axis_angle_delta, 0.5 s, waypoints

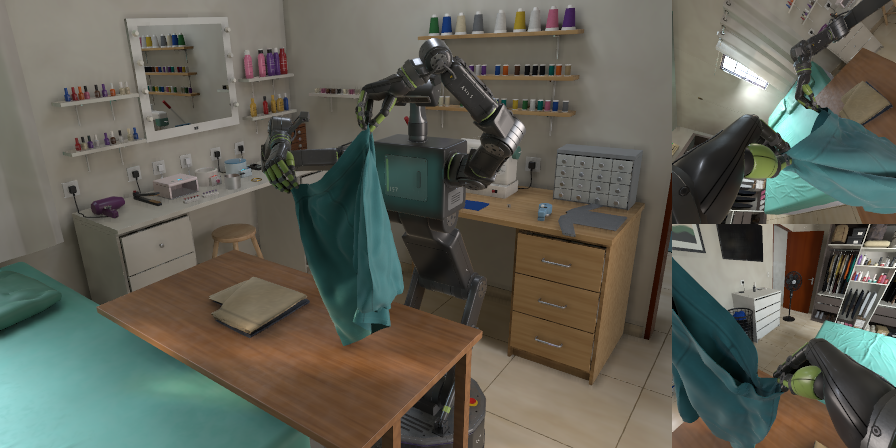R 542 -82 1255, 4 59 -81, 97 18 18, 0, tips 16 53 123, 24 56 127, 5 44 123, -13 47 122, -28 49 109. L 526 163 1425, 40 -16 -90, -12 97 -22, 0, tips 14 -45 124, 22 -53 127, 2 -47 125, -12 -46 121, -28 -49 109. Base. Camera 1557 911 1644, -72 -61 -34, -63 78 -5

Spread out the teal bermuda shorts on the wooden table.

right position: 1.5 -0.6 1.9; rotation: -0.70 -0.42 -0.57 9.9; thumb: 0.5 3.5 -2.3; index: -0.6 -2.9 -1.4; middle: 0.0 -0.8 -0.5; ring: 0.0 0.0 0.0; little: 0.0 0.0 0.0
left position: 1.9 1.7 -1.7; rotation: -0.33 0.08 0.94 20.1; thumb: 0.6 -3.8 -2.4; index: -0.4 2.8 -1.4; middle: 0.3 1.0 -0.6; ring: 0.0 -0.1 0.1; little: 0.0 0.0 0.0
base: 0.0 0.0 0.0
